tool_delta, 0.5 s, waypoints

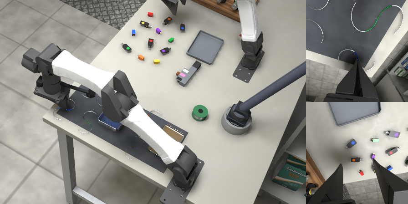R 238 1115 1257, 1 100 -3, -50 -2 -86, 75. L -162 1216 815, -5 100 2, -33 0 -95, 1. Camera 1231, 10 81 58, 99 -12 0

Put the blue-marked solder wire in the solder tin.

L502498465502492500499
